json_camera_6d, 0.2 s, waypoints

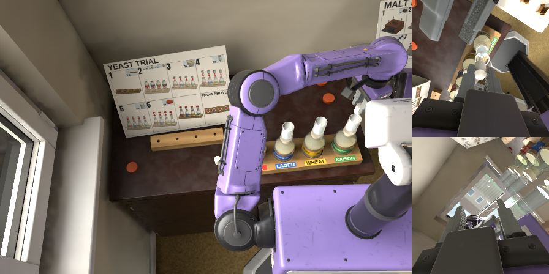R 477 -144 1060, -99 5 10, 9 89 45, 57. L 437 -90 1014, 10 46 88, 34 82 -47, 21. Base. Camera 1193, -11 -46 -88
{"right": {"position": [0.477, -0.144, 1.060], "rotation": [0.067, -0.459, 0.886, 0.087, 0.887, 0.453], "gripper": 0.057}, "left": {"position": [0.437, -0.090, 1.014], "rotation": [0.935, -0.348, 0.071, 0.340, 0.817, -0.465], "gripper": 0.021}, "base": [0.000, 0.000, 0.000]}

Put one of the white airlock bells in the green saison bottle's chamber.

{"right": {"position": [0.477, -0.144, 1.060], "rotation": [0.067, -0.459, 0.886, 0.087, 0.887, 0.453], "gripper": 0.057}, "left": {"position": [0.442, -0.079, 1.025], "rotation": [0.932, -0.355, 0.076, 0.348, 0.812, -0.468], "gripper": 0.000}, "base": [0.000, 0.000, 0.000]}
